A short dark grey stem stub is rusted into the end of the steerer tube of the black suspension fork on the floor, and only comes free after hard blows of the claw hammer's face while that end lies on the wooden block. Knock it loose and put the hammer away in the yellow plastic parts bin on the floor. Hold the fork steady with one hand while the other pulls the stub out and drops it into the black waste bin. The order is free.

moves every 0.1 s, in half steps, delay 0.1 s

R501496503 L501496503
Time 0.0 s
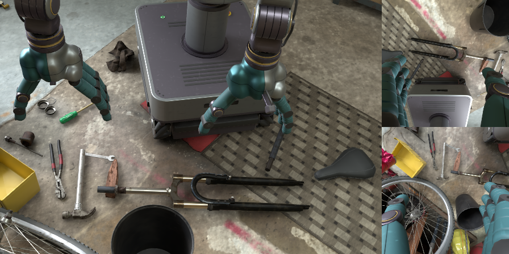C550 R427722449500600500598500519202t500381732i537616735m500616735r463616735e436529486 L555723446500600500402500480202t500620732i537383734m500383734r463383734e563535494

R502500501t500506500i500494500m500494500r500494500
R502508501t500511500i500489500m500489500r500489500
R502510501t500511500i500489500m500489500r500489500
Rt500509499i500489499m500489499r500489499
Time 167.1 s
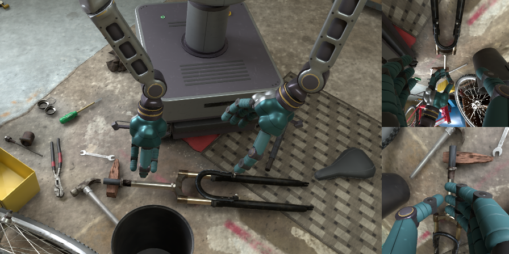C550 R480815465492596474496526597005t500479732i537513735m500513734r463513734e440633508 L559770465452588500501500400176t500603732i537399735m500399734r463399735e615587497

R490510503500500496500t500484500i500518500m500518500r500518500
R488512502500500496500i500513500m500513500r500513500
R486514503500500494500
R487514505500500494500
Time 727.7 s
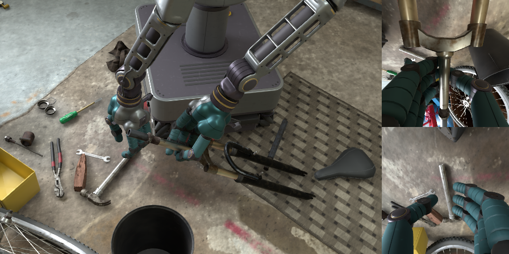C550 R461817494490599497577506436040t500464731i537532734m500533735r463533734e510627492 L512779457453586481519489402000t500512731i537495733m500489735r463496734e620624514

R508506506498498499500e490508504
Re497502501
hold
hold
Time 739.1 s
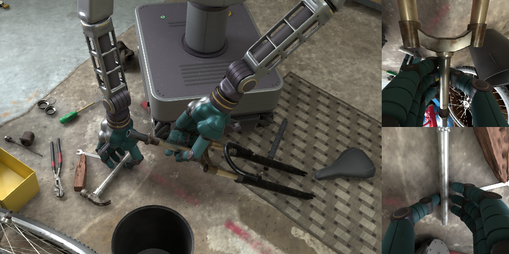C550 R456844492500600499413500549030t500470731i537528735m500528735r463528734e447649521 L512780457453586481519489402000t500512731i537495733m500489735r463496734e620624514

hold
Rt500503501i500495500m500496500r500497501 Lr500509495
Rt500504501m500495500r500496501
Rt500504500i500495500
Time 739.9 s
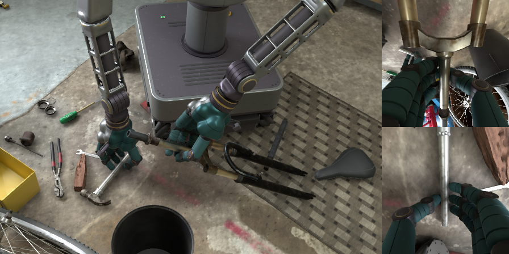C550 R455844491500600499413500549021t500473732i537521735m500522735r463525735e447649521 L512780457453586481519489402000t500512731i537495733m500489735r463496734e619624514

Ri500499500m500499500r500495500
Rt500503499i500498499m500498499r500499500
Rt500511497i500496498m500496498r500498499
Rt500518494i500492497m500493497r500494497
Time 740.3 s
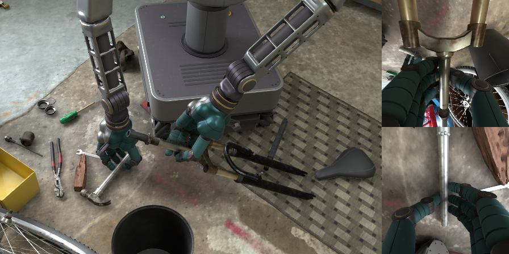C550 R455844491500600499413501549019t500472732i537519735m500519735r463519735e447649521 L512780457453586481519489402000t500512731i537495733m500489735r463496734e620625514

Rt500521492i500490496m500491496r500491496
hold
Ri500490496m500491497r500492497
hold
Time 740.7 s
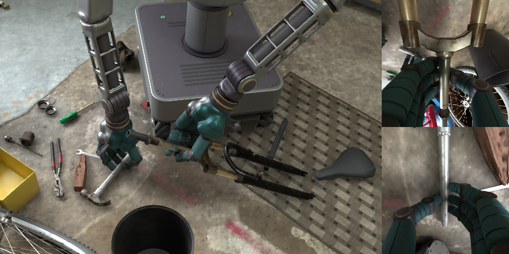C550 R456844491500600498413501549016t500475731i537519734m500519734r463519734e447649521 L512780457453586481519489402000t500512731i537495733m500489735r463496734e620625514

hold
R506496518
R515492532501498503500
R523492548501494503500e526486469
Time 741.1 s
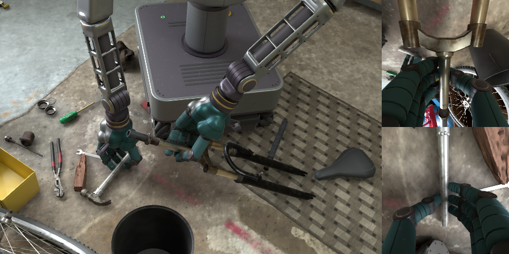C550 R456844492500600498413501549016t500475731i537519734m500519734r463519734e447649520 L512780457453586481519489402000t500512731i537495733m500489735r463496734e620625514

R520492551499492502500e508492486
R516492556500488500500e479498509
R510492556500484500500e462502523
R503492555500480500500e463502526
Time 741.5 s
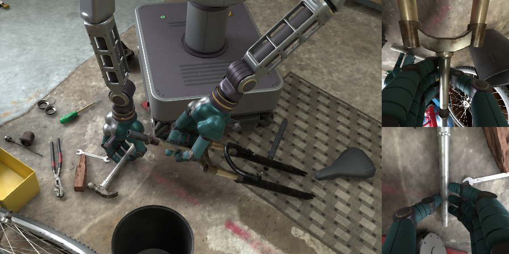C550 R459844502499600498410500543015t500475731i537519734m500519734r463519734e447647518 L512780457453586481519489402000t500512731i537495733m500489735r463496734e620624514

R500494554501478498500e467504528
R493494553501476498500e468504526
R491494553501474498500e470502525
R491494553499474497500e473502524
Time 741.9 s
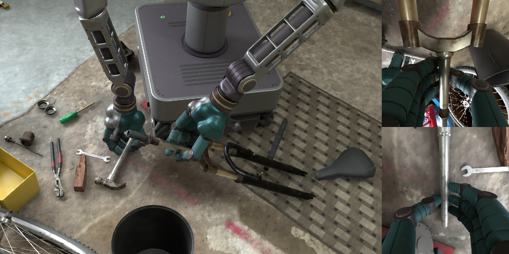C550 R459843513498600498404499527015t500475731i537519734m500519734r463519734e439648524 L512780457453586481519489402000t500512731i537495733m500489735r463496734e620624514

R492496551499476497500e478502523
R493496545501478498500e484504517
R495494533500482500500e488502513
R497494518e496502505
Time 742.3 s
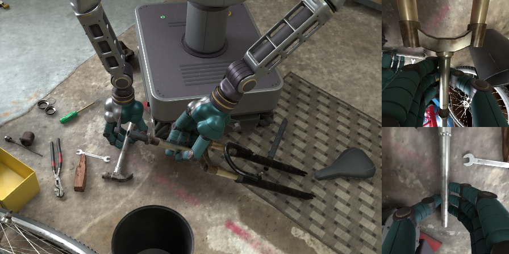C550 R457843522499600498401500511015t500475731i537519734m500519734r463519734e433648529 L512780457453586481519489402000t500512731i537495733m500489735r463496734e620624514

Re503502499
R502496501501500498500
hold
hold
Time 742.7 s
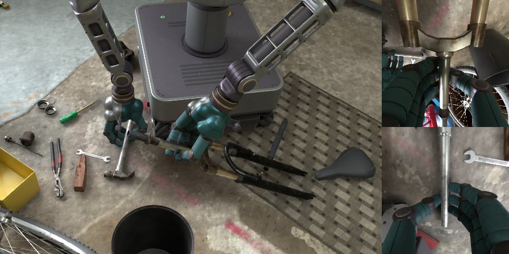C550 R457843524500600498400500508015t500475731i537519734m500519734r463519734e432648530 L512780457453586481519489402000t500512731i537495733m500489735r463496734e620624514

hold
R498494506500486500500
R498496510500474500500
R498496514500466500500
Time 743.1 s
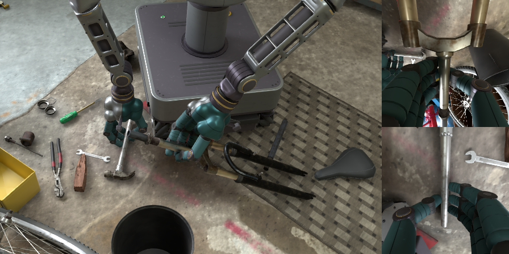C550 R456843524500600498400500503015t500476731i537520735m500519734r463518734e433648529 L512780457453586481519489402000t500512731i537495733m500489735r463496734e620624514

R498496514500466500500t500518493i500487496r500494498
R503496519500464500500
R507498520500462500500
R509498521500460500500i500486495m500489496
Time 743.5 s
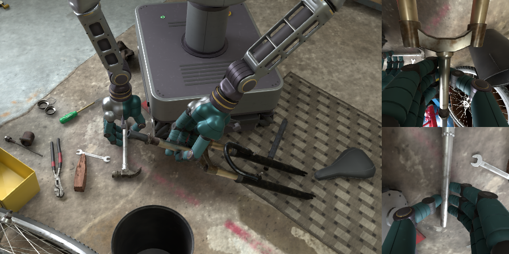C550 R455843526501600499402500482015t500476731i537521735m500520735r463518734e433647527 L512780457453586481519489402000t500512731i537495733m500489735r463496734e620624514

R508498523499460502500
R508498529497460503500
R505498535497462503500
R500498543499464502500
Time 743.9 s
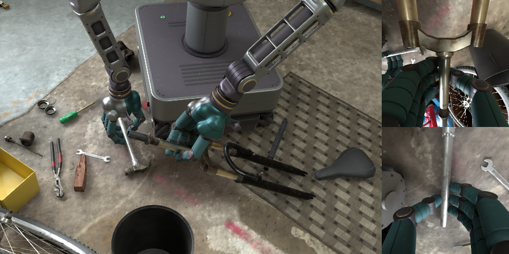C550 R455843530502600499410501457015t500476731i537521735m500520735r463518734e434646527 L512780457453586481519489402000t500512731i537495733m500489735r463496734e620624514

R493498543499468502500
R495498539499474502500
R496498531500480500500
R498496516502488501500
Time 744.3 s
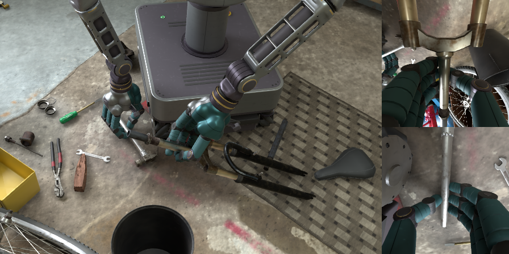C550 R454844537501600498420499440015t500476731i537521735m500520735r463518734e432648530 L512779457453586481519489402000t500512731i537495733m500489735r463496734e620624514

R499496508
hold
hold
R500496500
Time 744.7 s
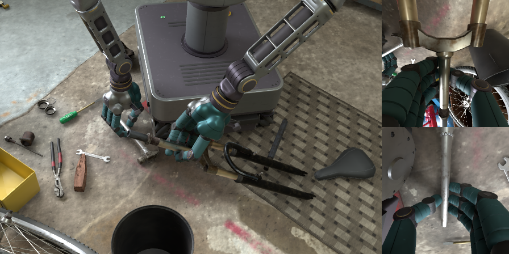C550 R454844539501600498422500438015t500476731i537521735m500520735r463519734e433648530 L512780457453586481519489402000t500512731i537495733m500489735r463496734e620624514

Rt500509497i500493498m500494498r500496499
Rt500501500i500500501m500499500r500499500
Rt500499500i500501500m500501500r500501500
Rt500499500i500502500m500502500r500502500
R500498500t500498499i500502499m500502499r500502499
Rt500498499i500503499m500503499r500503499
Rt500491499i500510499m500509499r500509500
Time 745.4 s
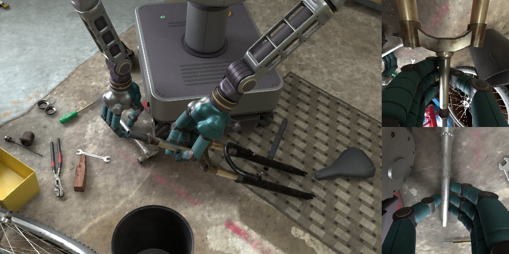C550 R454844539501600499422500437020t500474732i537523735m500522735r463521734e433648529 L512780457453586481519489402000t500512731i537495733m500489735r463496734e620624514

Rt500492500i500508500m500508500r500509501
Rt500495501
Ri500501500
R500484500t500495500i500505500m500506500r500507500
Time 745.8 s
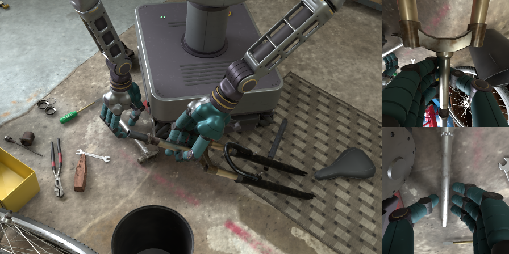C550 R454844539501600499422500437035t500467731i537531735m500530734r463529734e433648529 L512780457453586481519489402000t500512731i537495733m500489735r463496734e620624514

R498462499t500489500i500510500m500511500r500512500
R493436495498502499500t500484500i500515500m500516500r500516500
R487420488500506500500t500486500i500513500m500513500r500513500
R481420477500514500500
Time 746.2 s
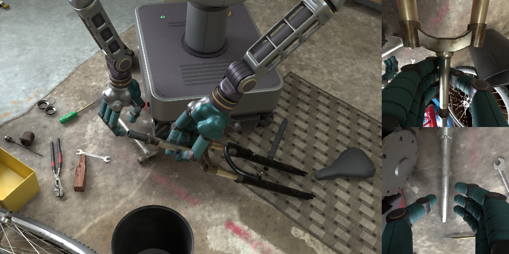C550 R453837539500600498422499437053t500458732i537540735m500540734r463540735e429643526 L512780457453586481519489402000t500512731i537495733m500489735r463496734e619624514

R473430461501524498500t500496500
R466442451501530498500
R463446442501536498500
R464448440501538498500
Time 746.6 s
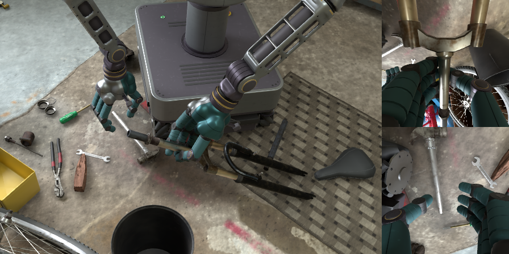C550 R448823532500600498414498450069t500450732i537548735m500547734r463548735e419630521 L512780457453586481519489402000t500512731i537495733m500489735r463496734e619624514

R463448437501538498500
R462448439501536498500e475448483
R463450442501536498500
R468454446500538500500
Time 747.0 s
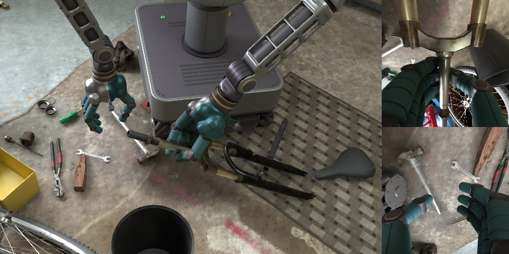C550 R441813520500600498403499474069t500450732i537548735m500547734r463548735e414618517 L512780457453586481519489402000t500512731i537495733m500489735r463496734e620624514

R473458450500538500500
R480464455500536500500
R483470458498536499500
R489474463498536499500
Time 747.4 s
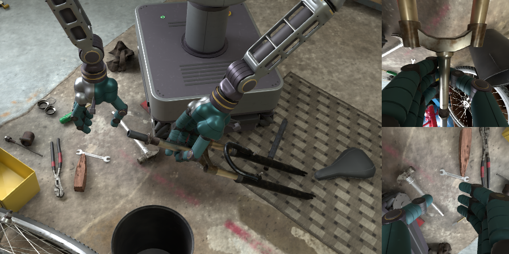C550 R436805509500600499400500501070t500450732i537548735m500547734r463548735e411610513 L512780457453586481519489402000t500512731i537495733m500489735r463496734e620624514

R488476467499536502500
R490476466500536500500
R490478466500536500500
R489478468499536502500
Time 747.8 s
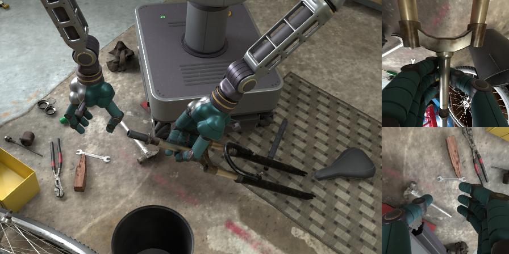C550 R434801502500600499404500527070t500450732i537548735m500547734r463548735e410605511 L512780457453586481519489402000t500512731i537495733m500489735r463496734e620624514

R493478469499536502500
R491478468500536500500
R490478466498536499500
R490478466498536499500
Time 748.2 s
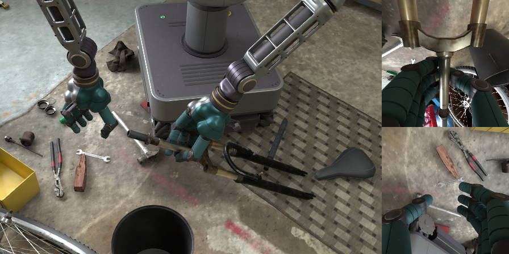C550 R432797495499600499414499552070t500450732i537548735m500547734r463548735e410602509 L512780457453586481519489402000t500512731i537495733m500489735r463496734e620624514

R493476469500536500500
R493478469500534500500
R492480471499530502500e503490493
R490482477499528502500
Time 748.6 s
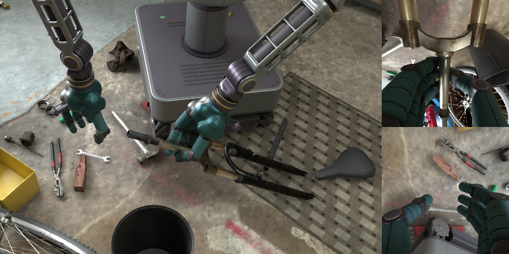C550 R430793488499600499431500572070t500450732i537548735m500547734r463548735e410598507 L512780457453586481519489402000t500512731i537495733m500489735r463496734e620624514

R493484480500522500500
R497486486498516499500
R500492494
hold
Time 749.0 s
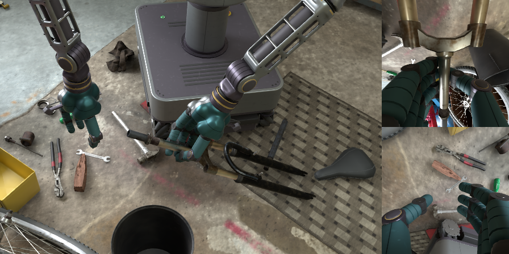C550 R429791483499600499444500583070t500450732i537548735m500547734r463548735e410596507 L512780457453586481519489402000t500512731i537495733m500489735r463496734e620625514

hold
hold
Ri500501500m500501500r500501500
Rt500490503i500516503m500510503r500516503
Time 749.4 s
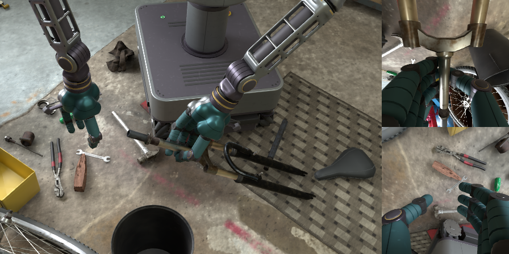C550 R429791483499600499444500583070t500450732i537548735m500547734r463548735e410596507 L512780457453586481519489402000t500512731i537495733m500489735r463496734e620625514

Rt500467506i500548503m500530505r500549503
Rt500448504i500580493m500554503r500580494
Rt500442498i500592475m500557498r500592475
Rt500461496i500559478m500540495r500559478
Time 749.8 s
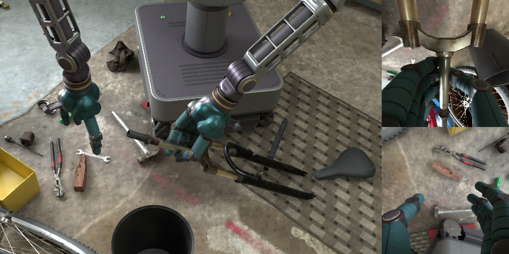C550 R429791483499600499444500583145t500414738i537609736m500587740r463610737e410596507 L512780457453586481519489402000t500512731i537495733m500489735r463496734e620625514

Rt500479495i500528484m500519495r500526485
Rt500490497i500510492r500512490 Lt500484492m500511495
Rt500491497i500511491r500510491
Rt500494498r500512490 Lm500510496
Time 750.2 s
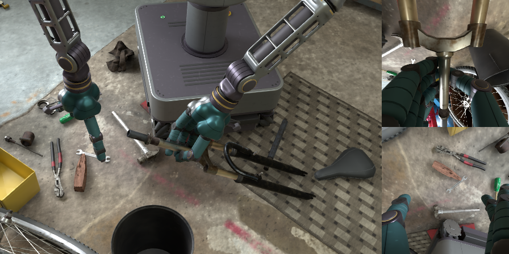C550 R429791483499600499444500583202t500384733i537651718m500616735r463655714e410596507 L512780457453586481519489402000t500512731i537495733m500489735r463496734e620625514

R499496502500502500500t500506499i500510491m500496500
R499496502500508500500t500513500m500490500 Lm500511496
R499498502498514499500i500508493m500488500
R500500504496520498500t500509500m500489500
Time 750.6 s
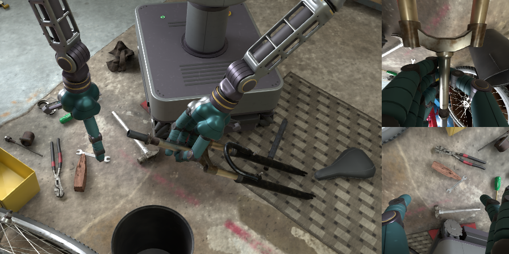C550 R428791483499600499447500585191t500390732i537658712m500609735r463664706e410596507 L512780457453586481519489402000t500512731i537495733m500489735r463496734e620625514

R498502506497524497500t500507500m500489500
R498502504495526496500t500506500m500489500 Lt500483492m500512495
R499500502495528496500t500506499m500489500
R498502506495528496500t500506499m500489500
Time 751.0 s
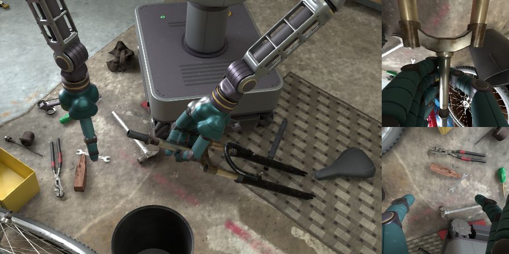C550 R428792484501600497463503593169t500398733i537664707m500595735r463664706e406598512 L512780457453586481519489402000t500511731i537495733m500489735r463496734e620625514

R497502503495528496500t500507499m500488500
R496502505495528496500t500508500m500488500
R497500503494528498500t500509500m500488500
R496502505494528498500t500509500m500488500
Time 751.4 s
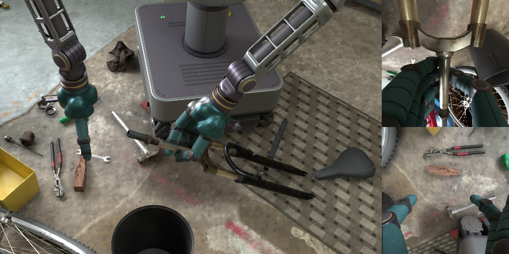C550 R427793485503600495483505598147t500406732i537664707m500581735r463664706e401602520 L512780457453586481519489402000t500511731i537495733m500489735r463496734e620625514

R498502504495528496500t500509500m500488500
R498502504495528496500t500509500m500488500
R498502504495528496500t500510500m500488500
R498502504494528498500t500510500m500488500
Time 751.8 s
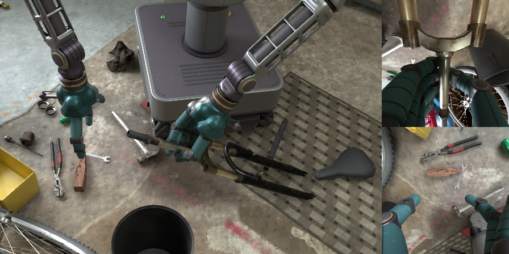C550 R427794485504600492504508600123t500416732i537664707m500567735r463664706e396606528 L512780457453586481519489402000t500511731i537495733m500489735r463496734e620624514

R497502503494528498500t500510500m500488500
R498502506494528498500t500510500m500488500
R497502503495528496500t500510500m500488500 Lr500510495
R497502503495528496500t500511500m500495500
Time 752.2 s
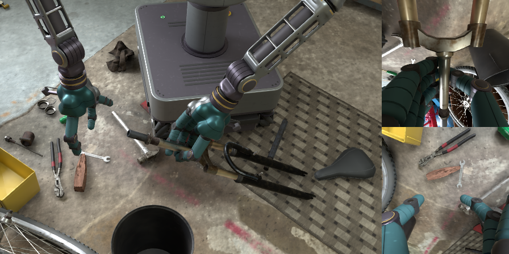C550 R426796486504599489524510597097t500427732i537664707m500552735r463664706e393610537 L512780457453586481519489402000t500511731i537495733m500489735r463496734e620624514

R497502503494528498500t500512500m500495500
R500502506494528498500t500512500
R498502504494528498500t500512500
R497504503494528498500t500512500
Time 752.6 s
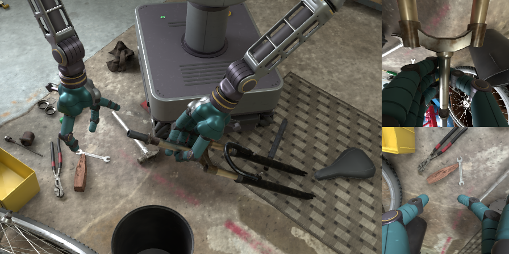C550 R426797486504599486543511589078t500440732i537664707m500546735r463664706e391615547 L512780457453586481519489402000t500511731i537495733m500489735r463496734e620624514

R497508503494528498500t500501500m500497500
R496510500494528498500t500505499i500497503m500489498r500495504
R496512500495528496500t500504500i500500499m500501500r500499500
R492516499495530496500t500504499i500499500m500498499r500499500e513544548
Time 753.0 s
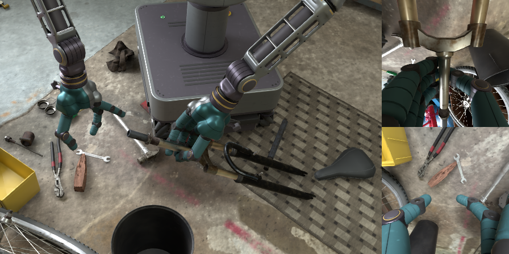C550 R425799487503599483561511579066t500446732i537663708m500540734r463662709e391621556 L512780457453586481519489402000t500511731i537495733m500489735r463496734e620624514

R492518499494528498500t500504500i500502498m500506501r500503497e517546548
R492522499494528498500
R491524496494528500500
R490526498494530498500
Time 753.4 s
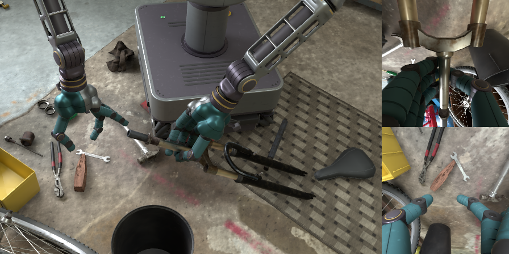C550 R423804486502598481576511564066t500451732i537664706m500545735r463663707e393628564 L512779457453586481519489402000t500511731i537495733m500489735r463496734e620624514

R490524498494528498500
R490524498494528498500
R493526497494528498500
R491526496496528500500
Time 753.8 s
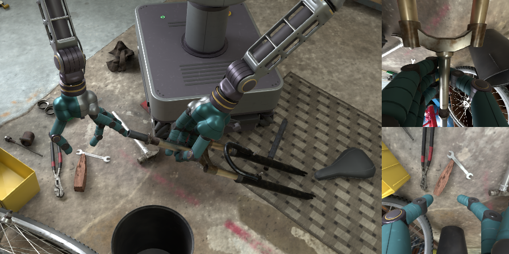C550 R421810485501598478588509547066t500451732i537664707m500545735r463664706e398636569 L512780457453586481519489402000t500511731i537495733m500489735r463496734e620624514

R490524498496528500500e527534509
R493524497496528498500e522524494
R493524497494526498500e521518487
R495520496494524498500e519514484
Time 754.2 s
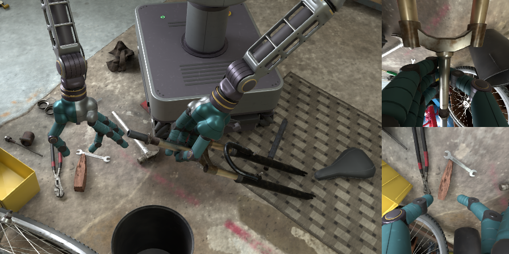C550 R419816484498597476596508528066t500451732i537664707m500545735r463664706e403643571 L512780457453586481519489402000t500511731i537495733m500489735r463496734e620625514

R492516499496522500500e517512485
R493514497498518499500e517512485
R496512498498514499500e516512487
R496508498498512499500e512510487
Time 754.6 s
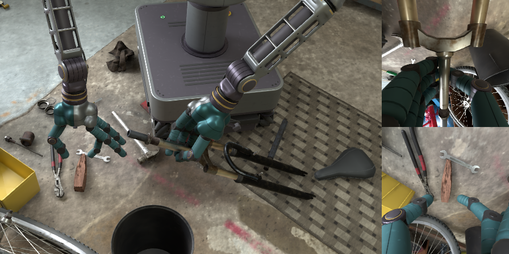C550 R418821483496597475599507513066t500451732i537664707m500545735r463664706e406645569 L512780457453586481519489402000t500511731i537495733m500489735r463496734e620624514

R499504502499508502500e508506490
R498500499499504502500
R500496500
hold
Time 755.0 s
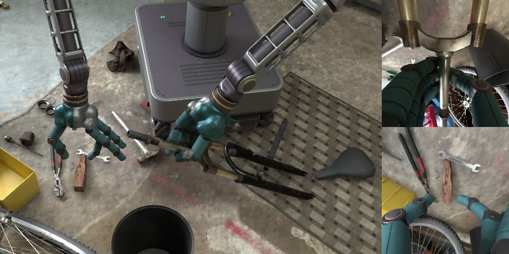C550 R417822483495596474599507507066t500451732i537664707m500545735r463664706e408646567 L512780457453586481519489402000t500511731i537495733m500489735r463496734e620624514

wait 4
R501494498
hold
hold
hold
R503514497m500499500
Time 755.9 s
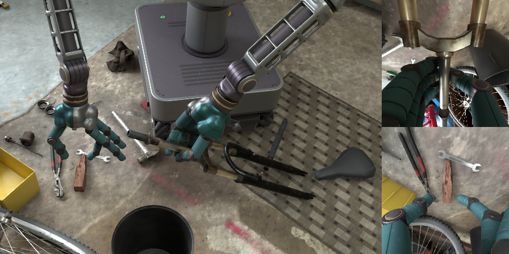C550 R417822483495597474599508507066t500451732i537664707m500545735r463664706e408646567 L512780457453586481519489402000t500511731i537495733m500489735r463496734e620624514

R505534493t500503500i500497502m500495499r500498502
R511554489t500502500i500500499m500498500r500501500e550526436
R508558490500500500500t500502500i500500501m500496499r500500501e562526424
R505554489i500502498m500501500r500501500e568528428
